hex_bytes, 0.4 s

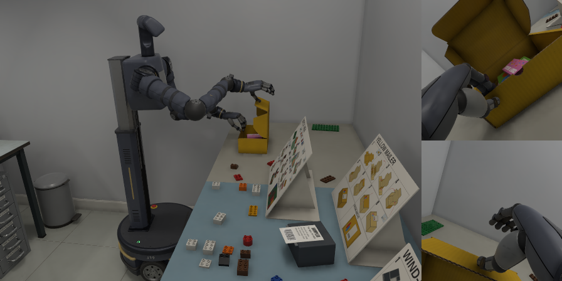R 265 437 1769, 62 75 22, 79 -60 -15, 65, tips 15 7 124, 21 87 126, 4 86 126, -13 87 122, -28 89 109. L 145 657 1879, 50 85 -18, -79 53 31, 0, tips 17 -42 123, 22 -57 125, 6 -53 126, -13 -53 121, -27 -69 109. Base. Camera 726, -2 36 93, 100 5 0

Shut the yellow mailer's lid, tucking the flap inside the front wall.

7A96A2908AD380C91155780080680D8017F18008008008008007F1800800800800800800800800800800FE8800800800800800800800800800800800800800800800800800800
